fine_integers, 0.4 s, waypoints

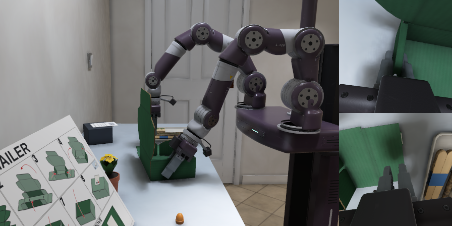R 485 -215 70, -1 0 -100, 8 -100 0, 14. L 483 138 27, 59 5 -80, 8 -100 -1, 13. Base. Camera 639 1087 413, -17 -97 -19, -99 17 1
48491,-21550,6966,-31364,-1334,88,1353,48317,13808,2743,-29515,-1102,-9774,1314,0,0,0

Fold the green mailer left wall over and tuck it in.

48673,-25233,2366,-31444,-1086,-45,1353,48351,14005,2343,-29400,-1104,-9878,365,-7,10,0
